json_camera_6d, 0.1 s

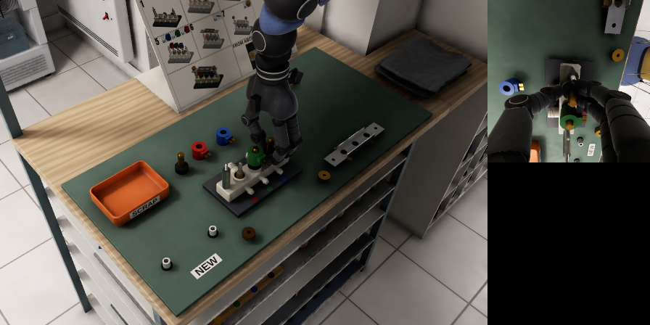R 52 -29 1017, 0 72 70, 68 51 -53, 16, tips 0 -20 176, 15 19 178, -15 19 178. Base. Camera 785, 4 -69 -72
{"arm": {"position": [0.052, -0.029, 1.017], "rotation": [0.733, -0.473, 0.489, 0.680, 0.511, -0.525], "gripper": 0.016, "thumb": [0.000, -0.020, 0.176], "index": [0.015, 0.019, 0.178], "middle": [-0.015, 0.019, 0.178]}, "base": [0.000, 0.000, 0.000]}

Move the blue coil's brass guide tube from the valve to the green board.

{"arm": {"position": [0.053, -0.035, 1.010], "rotation": [0.733, -0.473, 0.489, 0.680, 0.511, -0.526], "gripper": 0.002, "thumb": [0.000, -0.005, 0.170], "index": [0.015, 0.008, 0.174], "middle": [-0.015, 0.008, 0.174]}, "base": [0.000, 0.000, 0.000]}
